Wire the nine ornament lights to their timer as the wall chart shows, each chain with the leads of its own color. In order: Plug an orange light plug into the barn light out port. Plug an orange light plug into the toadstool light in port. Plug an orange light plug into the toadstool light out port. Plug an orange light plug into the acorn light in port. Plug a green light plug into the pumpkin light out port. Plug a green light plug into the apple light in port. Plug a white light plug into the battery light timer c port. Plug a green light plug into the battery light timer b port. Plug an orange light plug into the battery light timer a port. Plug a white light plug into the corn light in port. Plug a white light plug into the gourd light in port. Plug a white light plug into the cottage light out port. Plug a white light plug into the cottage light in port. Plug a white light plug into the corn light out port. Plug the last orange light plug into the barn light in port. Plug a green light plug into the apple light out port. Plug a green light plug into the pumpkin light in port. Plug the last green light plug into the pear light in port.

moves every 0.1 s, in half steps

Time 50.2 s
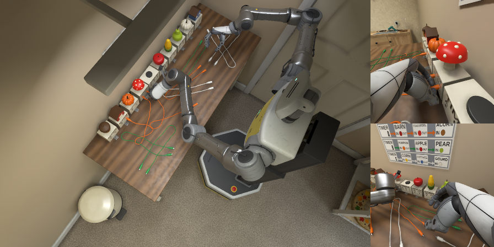C574 R557828457474584453413500549040t514523634i525579635m506579635r489580631e679782470 L466870403455585527551500586000t518460622i520440623m507451567r489453560e530833329

L500500498i499499500
hold
Lt500501500i500499500
Lt500502500i500498500
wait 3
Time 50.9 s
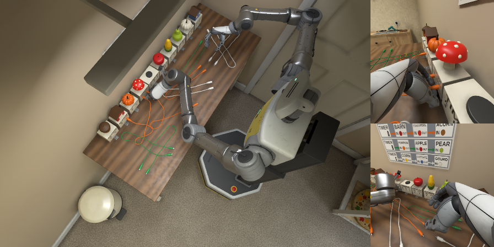C574 R557828457474584453413500549040t514523634i525579635m506579635r489580631e679782470 L466871403455585527551500586004t517464622i519436623m507451567r489453560e530833329

L502494498i499499500m500501504r500502504
L503484495m500501506r500501505
L507474492500502500500i500499501m500500507r500501506
L515470486500508500500i500499501m500499505r500501506
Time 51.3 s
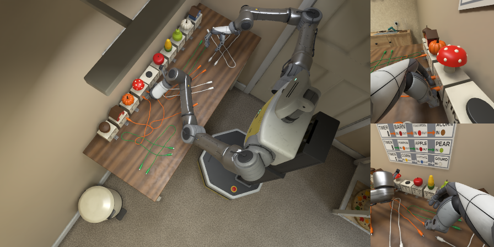C574 R557828457474584452413500549040t514523634i525579635m506579635r489580631e679782470 L466868402456585527552500585004t517464622i519435623m507452573r489455565e529833328

L525470482500516500500m500499504
L530474479500526502500r500501504
L532480479500534502500m500500502r500501502
L535484480500536500500m500500502
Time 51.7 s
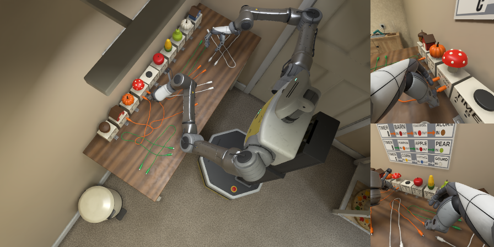C574 R557828456474584452413500549040t514523634i525579635m506579635r489580631e679782470 L473862399461585536569500573005t517464622i519434624m507452577r489456571e528838317

L536486480500536500500e484518438
L536488480500538500500m500500502
L536490480500538500500m500501501
L539492481502538500500m500501501
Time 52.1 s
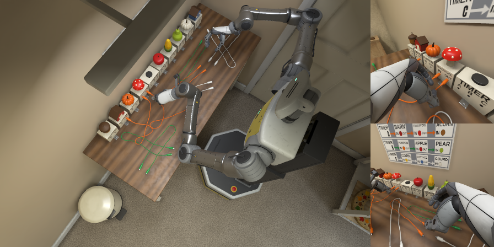C574 R557828457474584452413500549040t514523634i525579635m506579635r489580631e679782470 L482860396472585545586501552005t517464622i519434624m507452579r489457571e525842304

L539494481502538500500m500501501
L537494482500538500500e483504442
L537494482500538500500e481498443
L537496482502538498500e483496442
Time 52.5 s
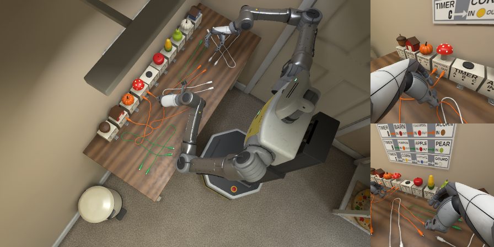C574 R557828457474584452413500549040t514523634i525579635m506579635r489580631e679782470 L490859393485585551596501527004t517464622i519434624m507453580r489457571e523844291

L539498483502538498500
L539498483502538500500
L537498484500538500500
L537500484500538500500
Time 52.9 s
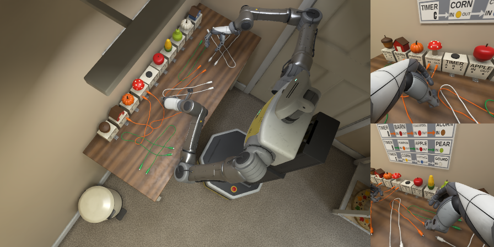C574 R557828456474584452413500549040t514523634i525579635m506579635r489580631e679782470 L499859390500585553600501499004t517464622i519434624m507453580r489457571e521843279

L537500484502538500500e481482449
L537502484502538498500
L537502484502538498500
L538504486502538498500
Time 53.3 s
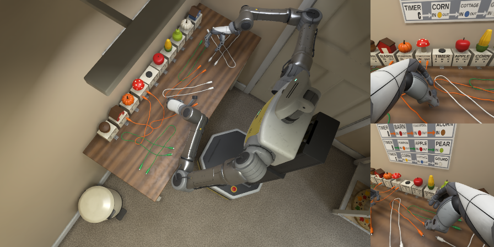C574 R557828456474584452413500549040t514523634i525579635m506579635r489580631e679782470 L508860387514585551596500472004t517464622i519434624m507453580r489457571e517840269

L538504486502538500500
L536506486502538500500e478470464
L536506488500538498500
L536508488500538498500
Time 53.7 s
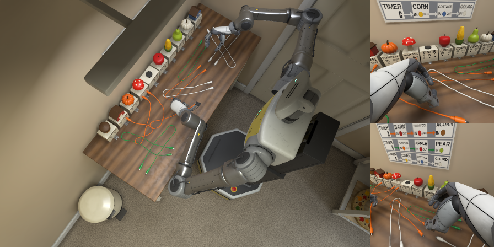C574 R557828456474584453413500549040t514523634i525579635m506579635r489580631e679782470 L516861385528585545585500447004t517464622i519434624m507453580r489457571e514834261

L537510490502538498500
L537512490502538500500
L535514490500538500500
L533520493500538498500
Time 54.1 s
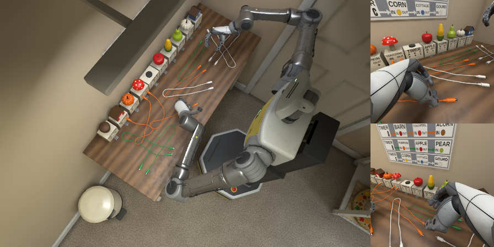C574 R557828456474584453413500549040t514523634i525579635m506579635r489580631e679782470 L525864383539585536567500426004t517464622i519434624m507453580r489457571e510828257

L530524496500538498500e466458505
L522524497502530498500e472464510
L512520499502522498500e480476511
L506512499e490488508
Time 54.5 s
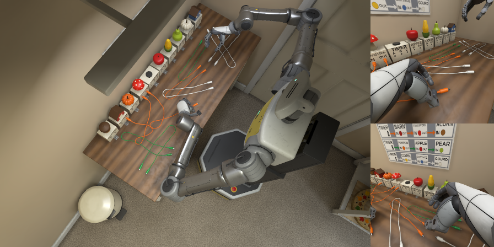C574 R557828457474584453413500549040t514523634i525579635m506579635r489580631e679782470 L529869382547584528551500414004t517464622i519434624m507453580r489457571e505822258

L502504500500504500500
hold
hold
L511506506t500502500i500498500
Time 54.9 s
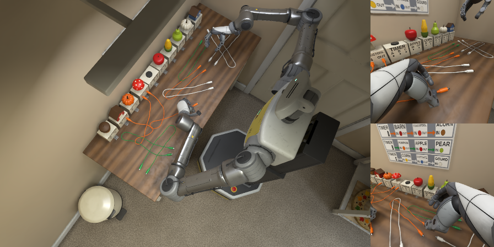C574 R557828456474584453413500549040t514523634i525579635m506579635r489580631e679782470 L530870383547584528551500414004t517464622i519434624m507453580r489457571e504821259

L523514513500502500500t499504500i499496500
L530518516500504500500
L528516514
L518518508500502500500
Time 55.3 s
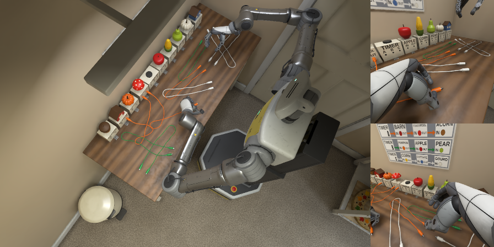C574 R557828457474584453413500549040t514523634i525579635m506579635r489580631e679782470 L535874386548584526549500413010t517468622i518430624m507453580r489457571e506826263

L509518502
L502516498
L499514496
L500512498
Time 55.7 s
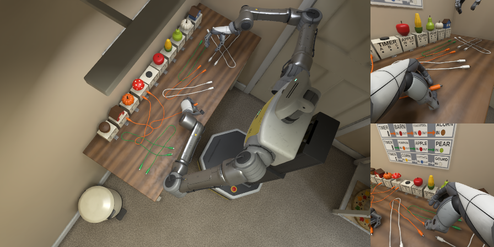C574 R557828456474584453413500549040t514523634i525579635m506579635r489580631e679782470 L535877386548584526548500412010t517468622i518430624m507453580r489457571e508828263

L500510498
L502508498i500499500
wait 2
Lt500501501
Lt500500501i500500501
Lt500497501i500504501
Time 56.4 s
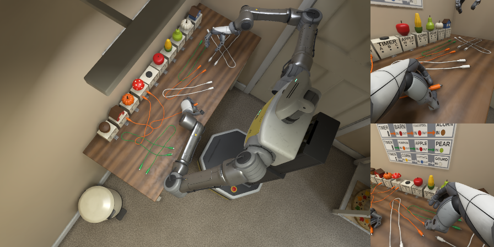C574 R557828456474584453413500549040t514523634i525579635m506579635r489580631e679782470 L535878387548584526548500412010t517468621i518431623m507453580r489457571e508828264

hold
L501506496t500497501i500504501
Lt500496501i500504501
Li500505500
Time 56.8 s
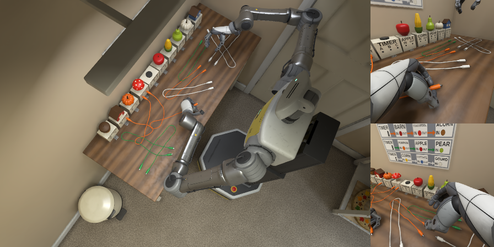C574 R557828457474584453413500549040t514523634i525579635m506579635r489580631e679782470 L535877386548584526548500412004t517465622i519435624m507453580r489457571e508828263

L502506498t501496500i501505500
Lt501496500i501505500
Lt500496499i500504498
Lt501487495i502511493m500500497r500500497
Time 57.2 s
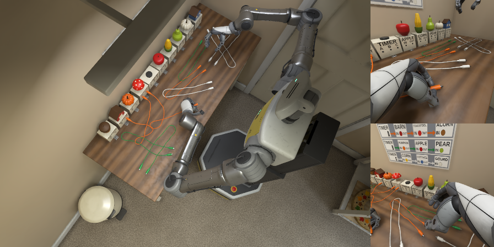C574 R557828456474584453413500549040t514523634i525579635m506579635r489580631e679782470 L535877386548584526548500412001t517463622i519439624m507453580r489457571e508828263

Lt502479491i504519488
Lt502477491i504520488m500500496r500500497
Lt502478492i504519489m500500497r500500497
Lt502478491m500500497r500500497
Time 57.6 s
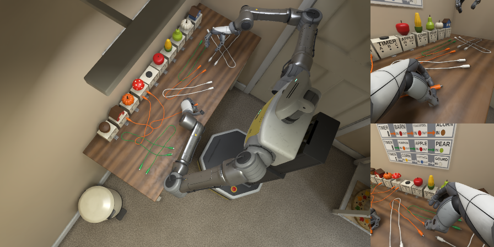C574 R557828456474584453413500549040t514523634i525579635m506579635r489580631e679782470 L536878386548584526548500412000t518462621i520441622m507453575r489456567e508828263

Lt502478491m500500497r500500497
Lt502478491m500500497r500499497
Lt502479491m500500497r500499497
Lt502478491m500500497r500499497
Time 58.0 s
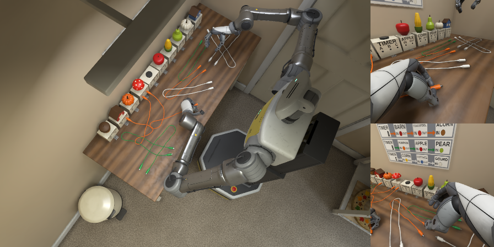C574 R557828456474584453413500549040t514523634i525579635m506579635r489580631e679782470 L536878386548584526548500412000t518461621i519441622m507453572r489456563e508828263

Lt502478491m500500497r500499498
Lt502478491m500499498
Lt502478491m500499498r500498499
L500502498t502478491m500499499
L500490498t502478491
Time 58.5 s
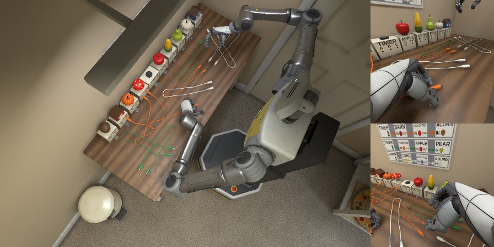C574 R557828456474584453413500549040t514523634i525579635m506579635r489580631e679782470 L536878386548584526548500412000t518461621i519441622m507452568r489454561e508828263

L500476498t502478491
L497466495502492502500t502481492i504517490
L489464486500482502500t501486495i502512494m500499499r500500499
L474466473500472500500t501490496i502508496
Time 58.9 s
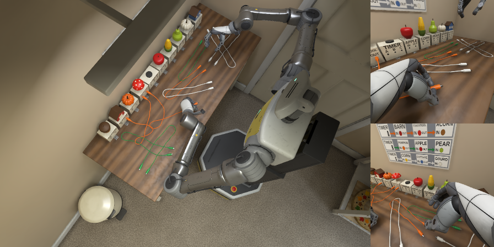C574 R556828457474584452413500549040t514523634i525579635m506579635r489580631e679782470 L535873386546584528552500414000t518461622i519440623m507452568r489453560e509829261

L457466464500464500500t501488495i502511494
L441472454500460500500t502485494i503513493e520506451
L431476446500460502500t501483493i503516491r500500501
L424482443498460502500t502481492i503518489m500500501
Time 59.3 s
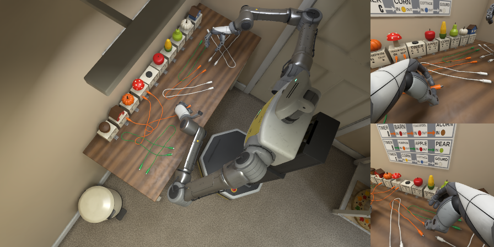C574 R557828456474584452413500549040t514523634i525579635m506579635r489580631e679782470 L522866377536584540574500433000t518461622i522440623m507451567r489453560e513830251

L424486443498460500500t502479490i502520487
L422488443498460500500t502478490i502519488
L422492443500458502500t503477490i504520488e519498463
L422494445500458502500t503477489i504520488e518500469
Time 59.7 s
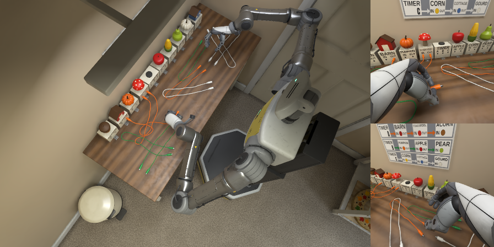C574 R557828457474584452413500549040t514523634i525579635m506579635r489580631e679782470 L505864366523585548590500457000t518461622i519440622m507451568r489453560e518830241

L421496446498458502500t503477489e515502476
L421496446498460500500t503477489
L421498446498460500500t503477489
L419500446498458500500t503477489
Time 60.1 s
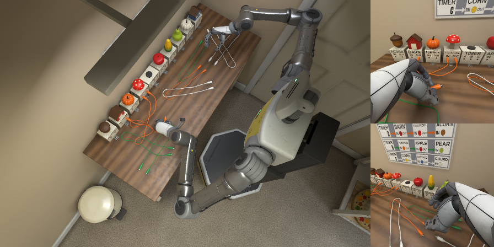C574 R557828456474584452413500549040t514523634i525579635m506579635r489580631e679782470 L490863356510585552598500481000t518461622i519440623m507451568r489453560e521830236

L419500448498458502500t503477489e506504499
L419502450498458502500t503477489e501504504
L417502451498458500500t503477489e500506508
L417504451498458500500t503477489e497508515
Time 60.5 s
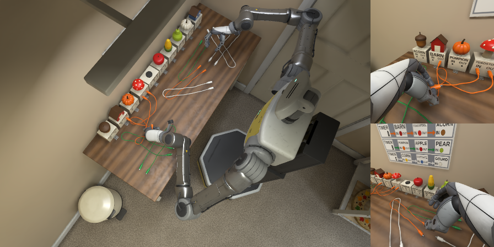C574 R557828456474584453413500549040t514523634i525579635m506579635r489580631e679782470 L471863344493585552599499515000t518461622i519440623m507451568r489453560e522831236

L418504453498458500500t503477489e494506520
L418506454498458500500t503477489e491508524
L417506457498458500500t503477489e488506531
L415508459498458502500t503477489e486508538
